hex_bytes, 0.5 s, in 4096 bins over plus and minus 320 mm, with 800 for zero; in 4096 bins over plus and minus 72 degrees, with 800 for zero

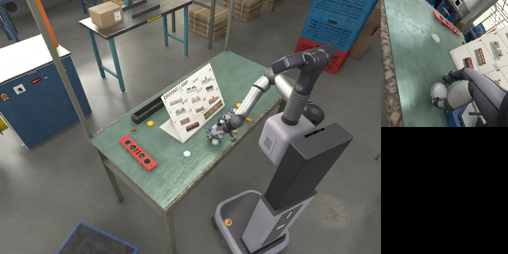R 154 1101 906, 0 100 0, -98 0 21, 32, tips 12 16 105, 20 60 105, 5 61 105, -8 34 50. Base. Camera 1915, 1 74 68, 100 -1 0

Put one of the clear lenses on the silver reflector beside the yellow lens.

7FD800701800800800C8F8008008008008008008008008008008077F6800800800
